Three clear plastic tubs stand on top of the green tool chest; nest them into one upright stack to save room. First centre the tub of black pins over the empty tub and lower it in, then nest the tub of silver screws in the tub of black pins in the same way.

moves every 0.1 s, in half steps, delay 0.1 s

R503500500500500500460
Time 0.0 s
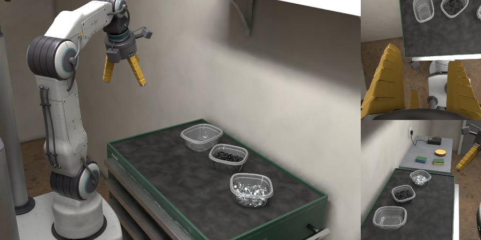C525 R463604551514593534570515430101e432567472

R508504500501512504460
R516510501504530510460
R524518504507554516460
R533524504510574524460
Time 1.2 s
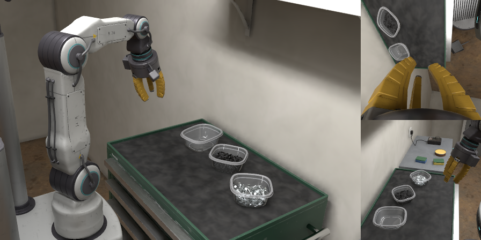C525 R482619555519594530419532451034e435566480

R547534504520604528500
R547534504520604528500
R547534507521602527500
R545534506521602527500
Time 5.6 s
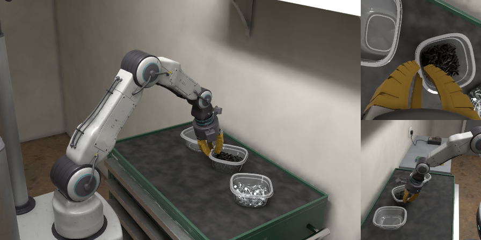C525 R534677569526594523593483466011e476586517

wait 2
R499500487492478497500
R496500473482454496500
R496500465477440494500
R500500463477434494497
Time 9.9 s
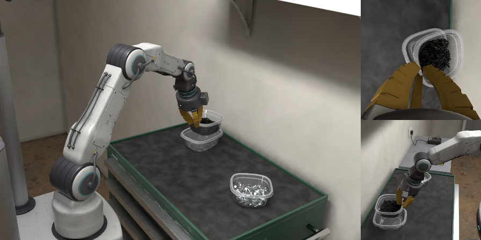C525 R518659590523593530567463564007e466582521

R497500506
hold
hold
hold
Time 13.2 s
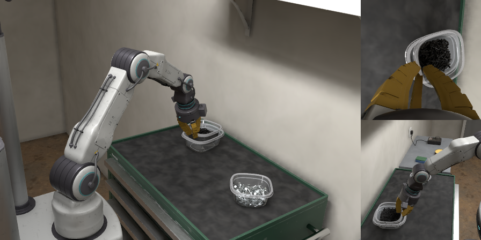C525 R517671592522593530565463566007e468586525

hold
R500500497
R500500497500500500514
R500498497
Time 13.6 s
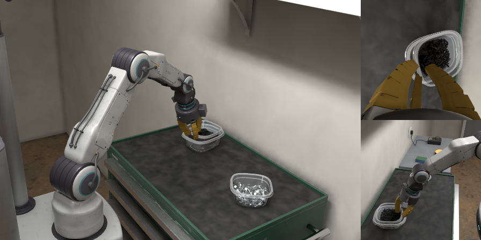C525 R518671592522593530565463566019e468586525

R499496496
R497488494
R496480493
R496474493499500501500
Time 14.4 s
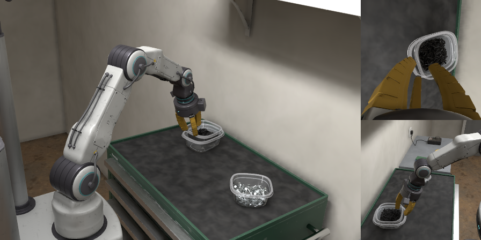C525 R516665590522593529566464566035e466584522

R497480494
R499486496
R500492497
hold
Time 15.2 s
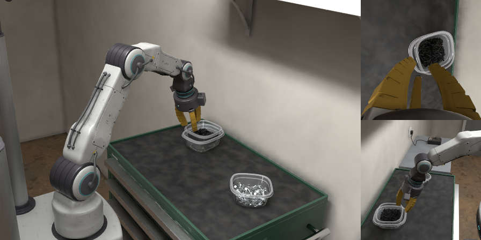C525 R516660588521594527567466566035e465582520

R528488415503524503500
R534490398503530503500
R540492387503534503500
R540496381501538504500
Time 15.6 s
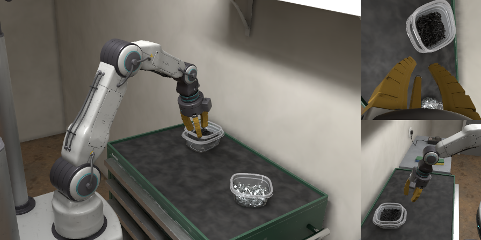C525 R521657570524594525578466552035e464576510

R541498380501540504500
R543500381503540503500
R543500381503540503500
R543504381503540503500
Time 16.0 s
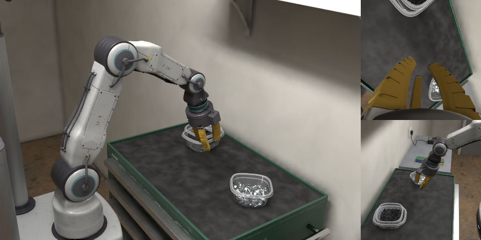C525 R529657545528594519591467526035e462572499

R543508384503540503500
R541520400501534501500
R538532422501526501500
R528536455500516500500
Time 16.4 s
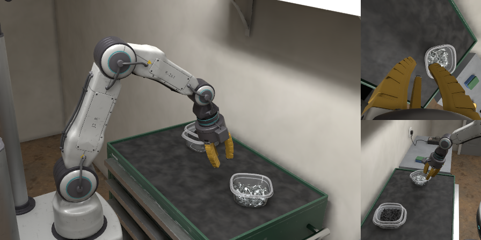C525 R537659522532594513595468498035e463572492

R518530479500508500500
R511518492
R506508494
R503502497
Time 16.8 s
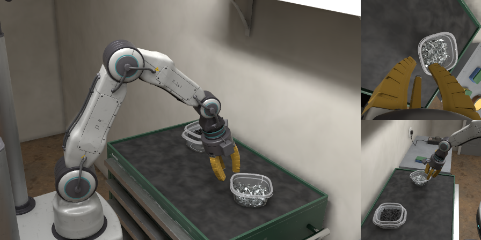C525 R541665516532594511595469490035e468573492

hold
R501502499
hold
hold
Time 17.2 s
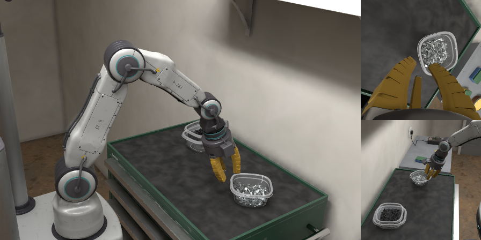C525 R541666516532594511595469490035e468573492

hold
hold
hold
R501500501
R500500503
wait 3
R508518503
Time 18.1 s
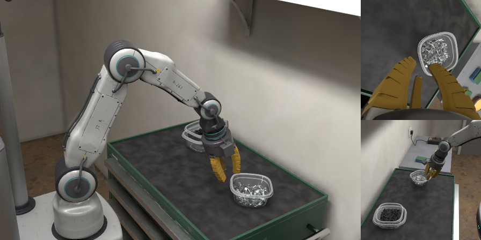C525 R541666516532594511595469490035e468573492

R516536504
R517544506500498500500
R516540504
R513534504
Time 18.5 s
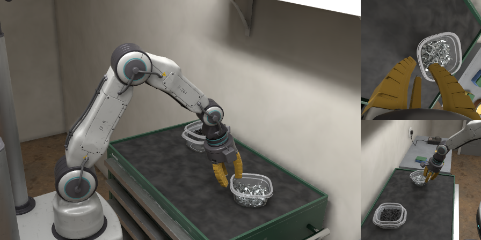C525 R544672517532594511595469491035e473576494

R511528503501500499474
R507516501
R503504500500500500500
hold
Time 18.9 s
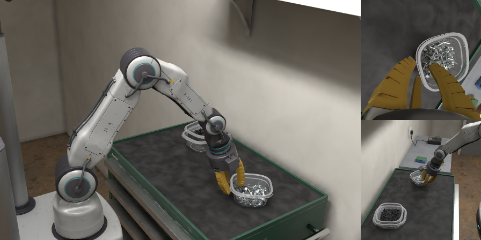C525 R546678518533594511594468491035e478579495

hold
hold
hold
hold
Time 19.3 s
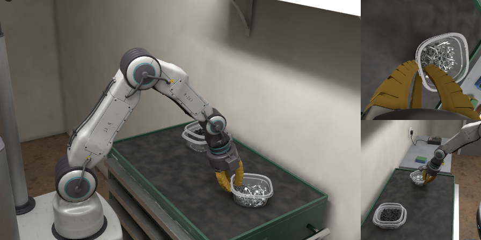C525 R546678518533594511594468491012e478579495

R499502499
hold
hold
hold
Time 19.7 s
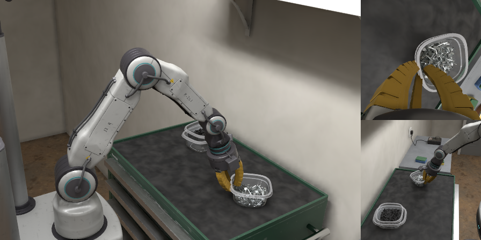C525 R546678518533594511594468491010e478579495

R499500493493492510500
R497500489489484520495
R500500492492488514495
R501500496497496506495
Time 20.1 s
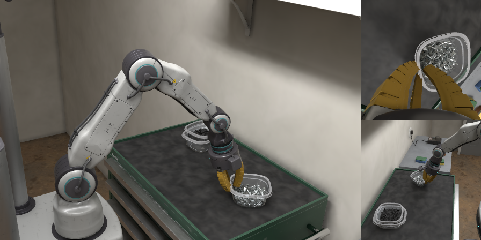C525 R545678517525597508597475498010e480580495

hold
hold
hold
hold
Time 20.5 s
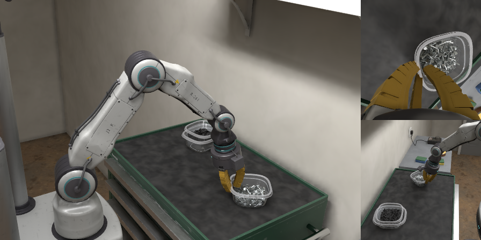C525 R546678516522597507597478500008e481581495

R501494499501498496500
R503488497501494490500
R503478497501490484500
R503472494503488480500
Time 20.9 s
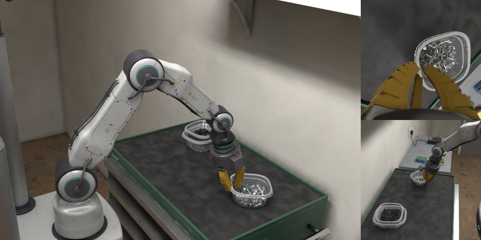C525 R546677516524597508597476501007e479580495

R501466493501486476500
R501460493501486476500
R499448501500486477500
R494434511501486482500
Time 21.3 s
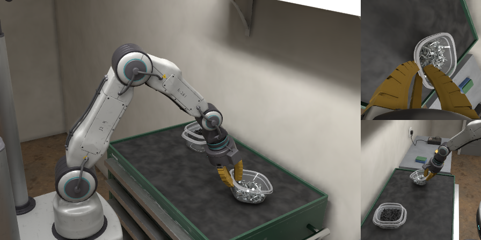C525 R546671515539591512591459511009e472575492

R491434520500488489500
R491446523500492494500
R494460520501494499500
R497470514
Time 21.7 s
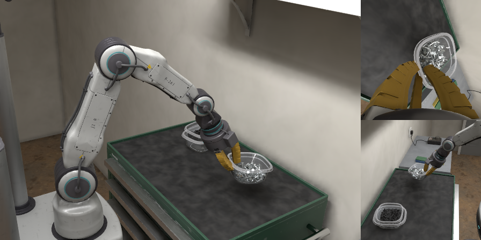C525 R544658519546588516586452518009e462571490

R499484507
hold
hold
R501498499500500497500
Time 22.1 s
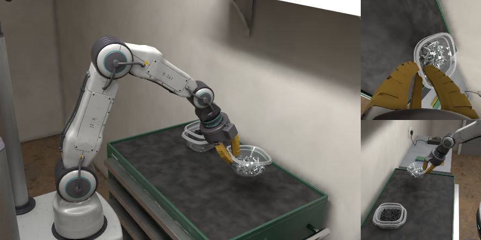C525 R544654521545588517586452520009e461571490

hold
hold
R499496499
R497496506500498497500
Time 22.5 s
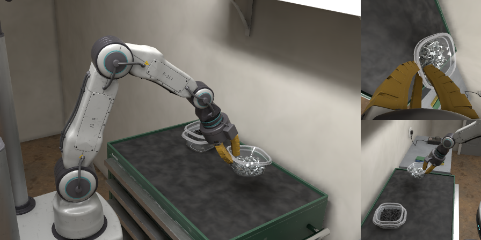C525 R544654521545588517586452520009e461571490

R493494521501494496500
R486492540501490496500
R479490555503486497500
R476492566503484497500
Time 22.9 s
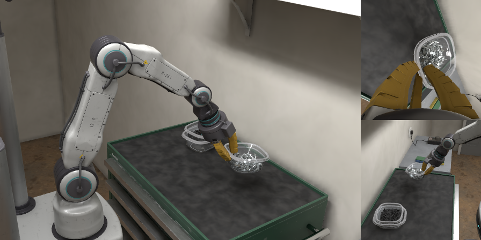C525 R542654526545587519584451523009e460570491

R472492579504482496500
R467492586504480496500
R465492592504478496500
R463494596504478496500
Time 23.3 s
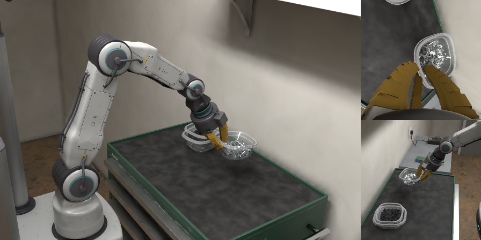C525 R536653543543586527580449533009e459571495

R465496598504480496500
R465498598503480497500
R463498596504480496500
R463500593506482497500
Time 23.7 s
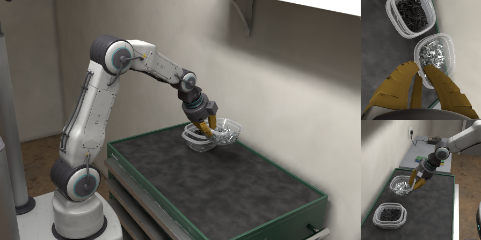C525 R528652564539585535572448545009e459572502

R466500585506484497500
R470500575506486497500
R476498564506490497500
R482500549503492497500
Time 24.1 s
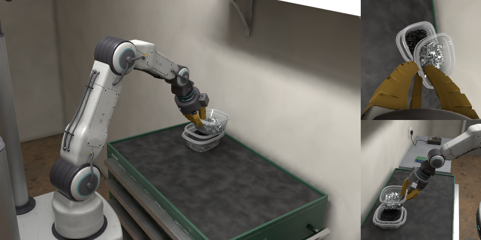C525 R521653583535583542566446552009e460576511

R487498535503494497500
R491498520
R497496508
R499496501501500499500
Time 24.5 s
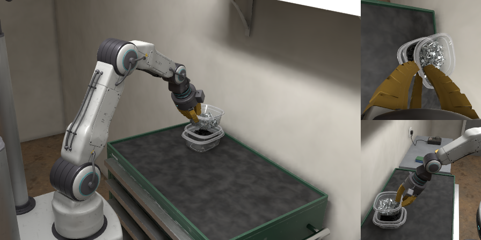C525 R518654592533583545563445555009e461578515

hold
hold
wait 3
R503496494
hold
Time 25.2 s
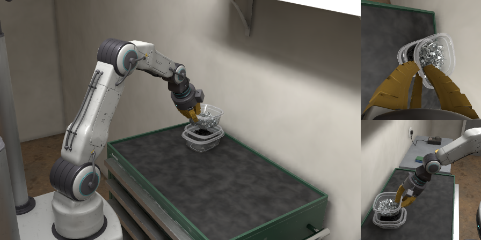C525 R517654593533583545563445555009e461578516

hold
hold
R503512494504500496500
R503528494506498494500
R503534494
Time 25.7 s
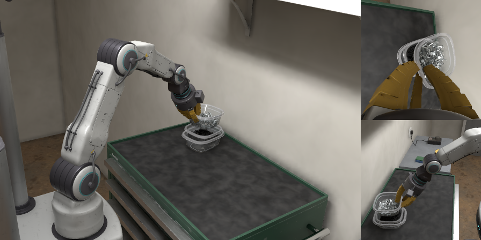C525 R518655592534582546563444554009e461578515

R501530496
R501524496
R501518496
R503508497
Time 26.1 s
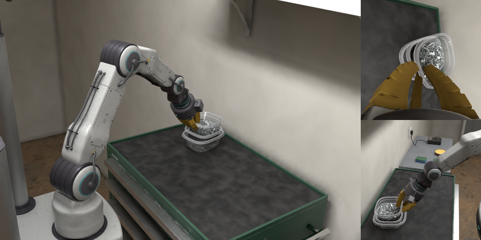C525 R518663592535582546562443554010e463579517

hold
hold
hold
R503502497500500500510
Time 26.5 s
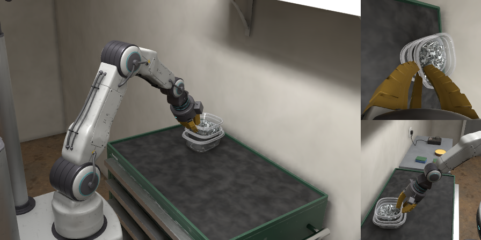C525 R518664592535581547561443554009e463580518

hold
hold
hold
hold
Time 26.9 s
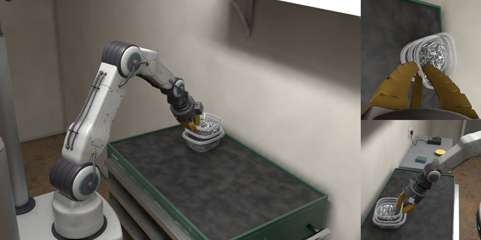C525 R518664592534582546562443555009e463580518

hold
R501500496500500500514
R500498494
R496490493
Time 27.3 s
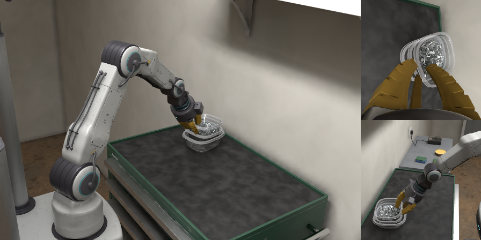C525 R518664592535581547561443554023e463580518

R493476490499500501500
R490460487496500504540
R486446483493500504540
R482436479490498507540
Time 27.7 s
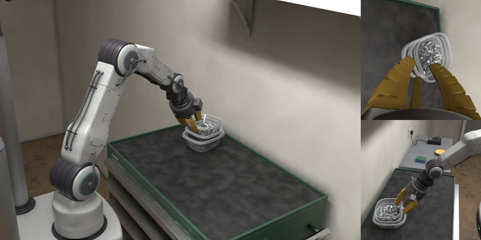C525 R516661591534582546562444555038e461578515

R480432477489498508540
R480434477489500508540
R482440479490500507533
R486450483492500506500
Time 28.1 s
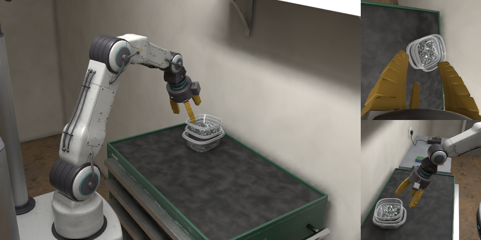C525 R512645586529587539564452560076e457574510

R490462487493500504500
R494476492496500504500
R497490494
hold
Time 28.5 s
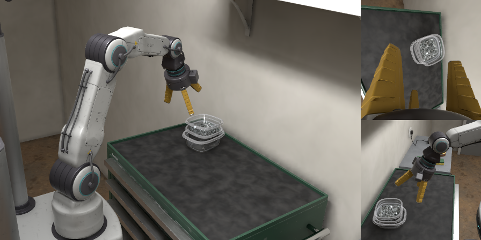C525 R509636583525590535566457562101e455573508

hold
R504500499
hold
hold
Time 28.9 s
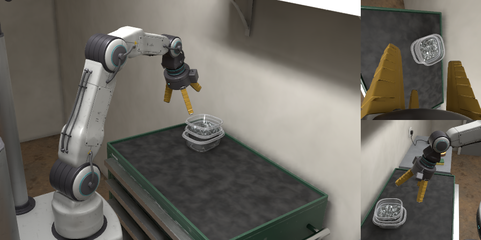C525 R509636583525590535566458562101e455573508

hold
hold
hold
hold
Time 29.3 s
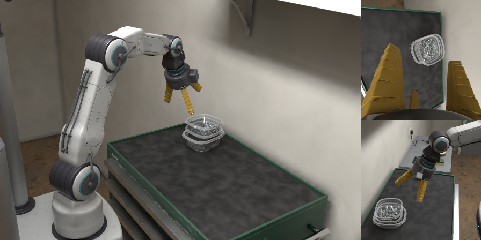C525 R509636583525590535566458562101e455573508

hold
hold
hold
hold
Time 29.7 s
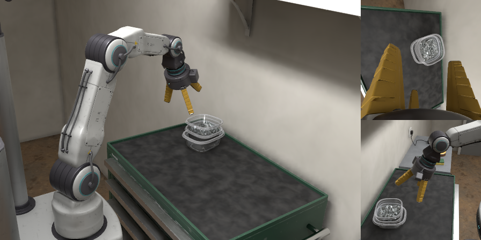C525 R509636583525590535566458562101e455573508

hold
hold
hold
hold
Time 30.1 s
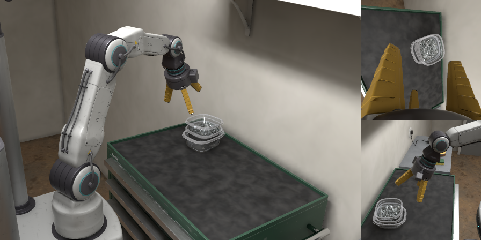C525 R509636583525590535566458562101e455573508

hold
hold
hold
hold
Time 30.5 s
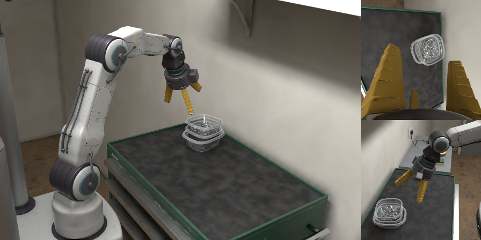C525 R509636583525590535566458562101e455573508

hold
hold
hold
hold
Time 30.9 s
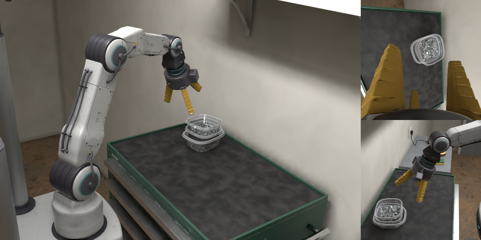C525 R509636583525590535566458562101e455573508

hold
hold
hold
hold
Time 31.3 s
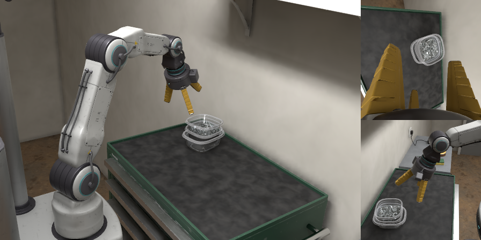C525 R509636583525590535566458562101e455573508

done
